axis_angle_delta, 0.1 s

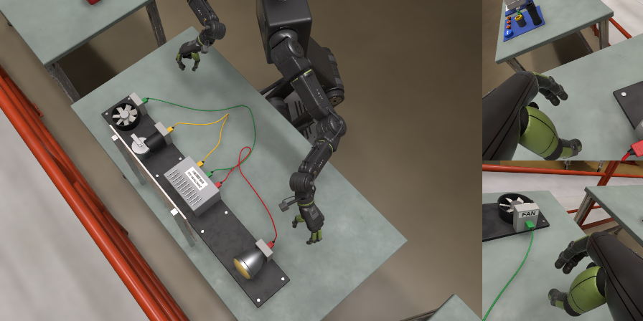R 420 64 174, 16 26 -95, 93 -35 6, 30, tips 15 24 124, 23 69 125, 6 69 125, -10 40 66, -22 39 60. L 98 841 161, 27 15 -95, 57 -82 4, 60, tips 15 -9 125, 24 -84 125, 6 -84 125, -10 -40 66, -21 -39 60. Base. Camera 329 1246 1787, -3 -41 -91, -99 16 -3

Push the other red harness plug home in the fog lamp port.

right position: 0.0 0.0 0.0; rotation: 0.12 -0.99 -0.07 0.1; thumb: 0.0 0.0 0.0; index: 0.0 0.0 0.0; middle: 0.0 -0.1 0.0; ring: 0.0 0.0 0.0; little: 0.0 0.0 0.0
left position: 0.6 -0.1 -0.3; rotation: -0.35 0.94 -0.04 0.3; gripper: 5.6; thumb: 0.0 -0.6 0.0; index: 0.0 0.5 0.0; middle: 0.0 0.5 0.0; little: 0.1 0.0 0.0
base: 0.0 0.0 0.0
